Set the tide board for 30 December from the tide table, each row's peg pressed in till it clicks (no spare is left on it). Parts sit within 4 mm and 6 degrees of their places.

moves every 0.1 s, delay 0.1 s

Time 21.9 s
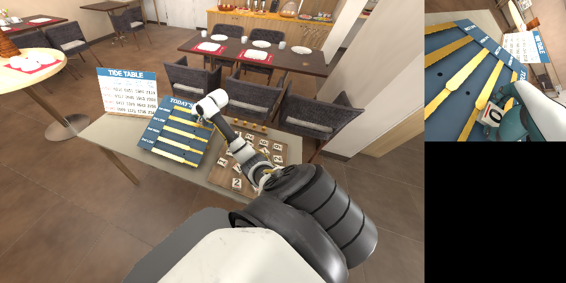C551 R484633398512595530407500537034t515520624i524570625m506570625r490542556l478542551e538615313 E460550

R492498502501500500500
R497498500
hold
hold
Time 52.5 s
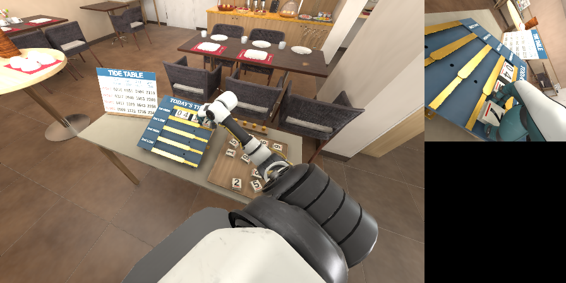C551 R493633394511595530407499538035t515523624i524573625m506573624r490543556l478542551e555612311 E460550

R476500509
R474499509
R478499508
R484499505501500499500
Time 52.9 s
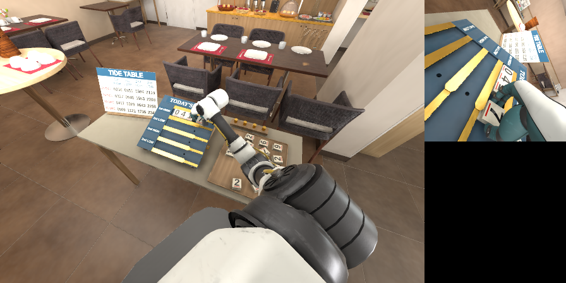C551 R484633398511595530407499538035t515523624i524573625m506573624r490543556l478542551e541614313 E460550

R492499502
hold
hold
Rt502516496i499492498m500493498
R501498498t501506499i500497499m500498499
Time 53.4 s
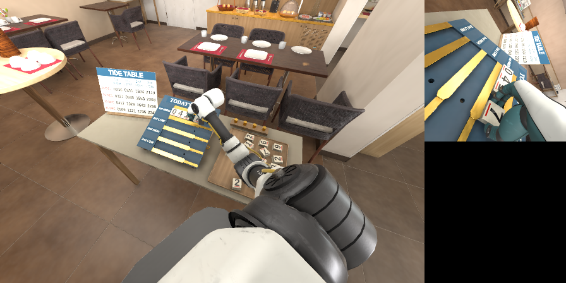C551 R481633399512595530407500538035t515523624i524573625m506573624r490543556l478542551e535615313 E460550

R502497498501499503500t500499500i500501500m500501500
R502496497503498506500t500497500i500503500m500503500
R502494496505496510500t500495500i500505500m500505500
R501492495507494513500t500492500i500506500m500507500r500498504l500498504
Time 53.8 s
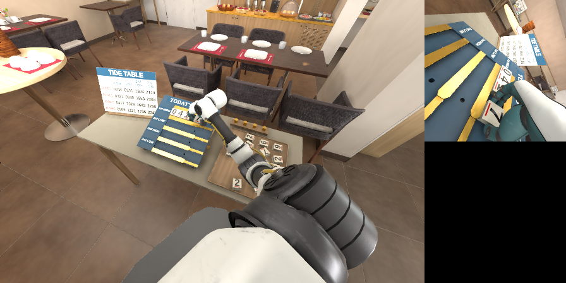C551 R482633399506594533407494536040t515521624i524575625m507575625r490543556l478542551e539615312 E460550

R499492496507494513500t500494500i500504500m500504500r500499504l500499503
R496493498505495511500i500501500m500501500r500498507l501498506
R491495501503497507500
R487497504502498504500r500500504l500500503
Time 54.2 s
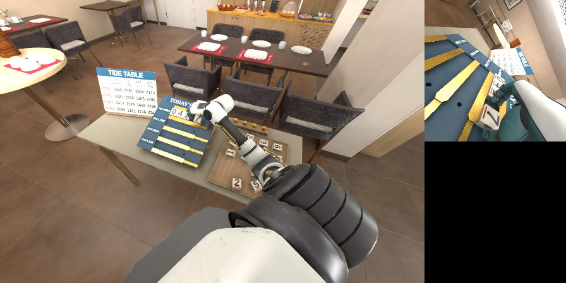C551 R480630398489591540407476528050t515514624i524580625m507580625r490541561l479540555e550614310 E460550

R484499504r500500502l500500502
R485498504501500501500r500500502l500500502
R488498503501500501500
R492498502r500500502
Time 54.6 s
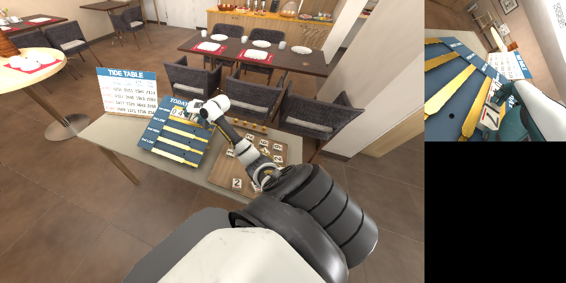C551 R475630400486590541407473526050t515514624i524579625m507580625r490541565l479539558e545615311 E460550

R497497500l500500501
R501496498
R501493497500500501500m500500501
R500489496
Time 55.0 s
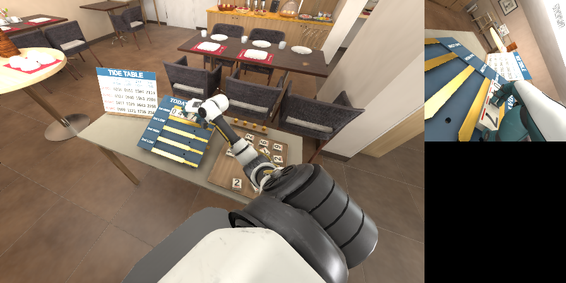C551 R474630401485590542407473526051t515514624i524579625m507580625r490541566l478539560e543615311 E460550

R499481494500500500500
R499472493499501499500
R505462495498505499500
R513455498496510499500
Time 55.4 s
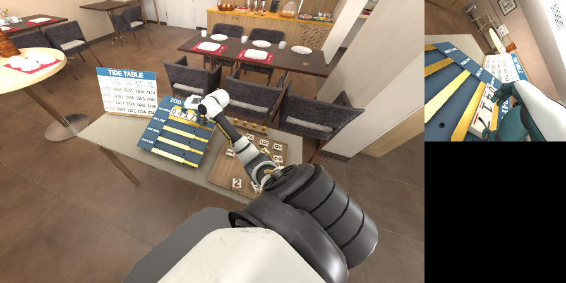C551 R474622399486590541408473528051t515514624i524579625m507580626r490541566l478539560e544614312 E460550

R527455504492517498500
R538459510489524498500
R548474515488529499500
R552491517487532501500
